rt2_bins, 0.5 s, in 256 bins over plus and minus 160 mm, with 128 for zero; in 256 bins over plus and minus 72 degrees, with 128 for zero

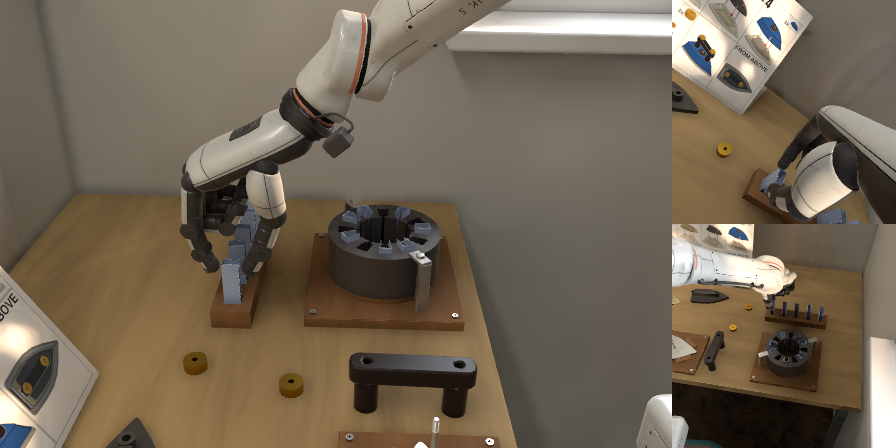R 618 -332 86, 7 -1 -100, 99 -12 8, 12, tips 22 42 176, 22 89 178, 9 61 105, -14 57 94, -30 56 85. Base. Camera 551 370 518, -8 -87 -48, -100 8 1

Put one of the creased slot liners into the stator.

0 128 128 140 128 128 128 249 128 131 128 129 123 128 128 128 128 128 128 128 128 128 128 128 128 128
